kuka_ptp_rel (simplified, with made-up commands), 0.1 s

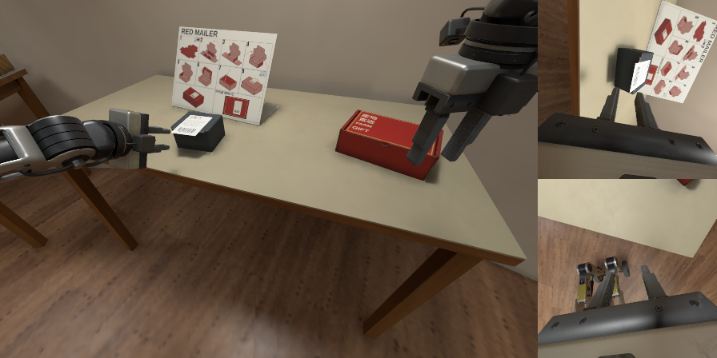R joints 126 70 -98 120 -66 107 -127, 330 -289 203, 0 0 -100, 0 -100 0, 47. L joints 90 52 -98 103 -136 32 -40, 607 161 106, 79 -37 -49, 42 -26 87, 28. Torso joints 278. Base. Head -10 42. Camera 122 -14 378, 73 -13 -67, -17 -99 0

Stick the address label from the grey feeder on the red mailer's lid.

R: PTP_REL {A1 -0.04, A2 0.02, A3 -0.03, A4 0.01, A5 -0.05, A6 -0.05, A7 -0.03}
L: PTP_REL {A1 -1.31, A2 -1.70, A3 0.88, A4 -2.17, A5 -1.86, A6 -0.12, A7 1.87}
